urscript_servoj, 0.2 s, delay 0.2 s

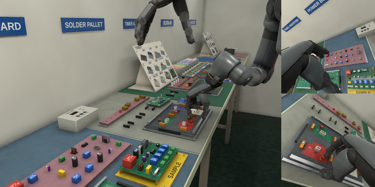R joints -5 27 -49 127 -17 -101 84, 382 -132 55, -9 7 -99, 81 -58 -12, 18, tips 17 22 124, 25 69 125, 6 43 75, -13 40 66. L joints 54 64 -37 132 57 -95 68, 533 143 363, 0 0 -100, -100 0 0, 96, tips 17 13 122, 29 -106 123, 6 -107 125, -18 -107 121. Torso joints 708. Base. Camera 577 710 401, 3 -95 -30, -100 -3 -1
servoj([-0.0826, 0.4744, -0.8538, 2.2150, -0.2918, -1.7579, 1.4716]) # right
rq_move(208) # right
set_thumb([0.017, 0.022, 0.124]) # right
set_index([0.025, 0.069, 0.125]) # right
set_middle([0.006, 0.043, 0.075]) # right
set_ring([-0.013, 0.040, 0.066]) # right
servoj([0.9427, 1.1224, -0.6402, 2.3031, 0.9967, -1.6624, 1.1831]) # left
rq_move(0) # left
set_thumb([0.017, 0.013, 0.122]) # left
set_index([0.029, -0.106, 0.123]) # left
set_middle([0.006, -0.107, 0.125]) # left
set_ring([-0.018, -0.107, 0.121]) # left
set_torso([0.708])
set_base([0.000, 0.000, 0.0000])

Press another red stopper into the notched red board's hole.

servoj([-0.0895, 0.4749, -0.8514, 2.1803, -0.2853, -1.7231, 1.4788]) # right
rq_move(213) # right
set_thumb([0.017, 0.023, 0.123]) # right
set_index([0.025, 0.068, 0.125]) # right
set_middle([0.006, 0.044, 0.074]) # right
set_ring([-0.013, 0.040, 0.067]) # right
servoj([0.9442, 1.1206, -0.6422, 2.3006, 0.9958, -1.6624, 1.1825]) # left
set_base([0.000, 0.000, -0.0001])
